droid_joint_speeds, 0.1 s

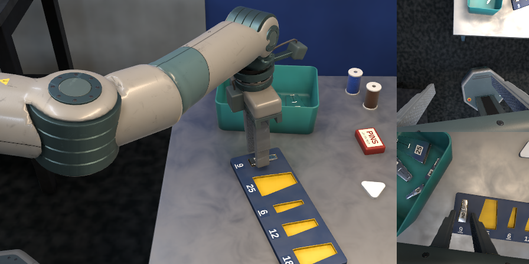R joints 80 15 -89 63 -100 81 -142, 757 -90 892, 7 1 -100, 18 -98 0, 33. L joints 99 44 -76 122 -73 104 -99, 483 202 1154, 0 0 -100, 0 -100 0, 128. Torso joints 753. Camera 596 -827 1600, 5 75 -66, 99 -11 -5

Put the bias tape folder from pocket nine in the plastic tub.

[-0.01, -0.01, 0.00, -0.01, 0.00, -0.01, 0.00, 0.74, 0.00, 0.00, 0.00, 0.00, 0.00, 0.00, 0.00, 0.00, 0.000]
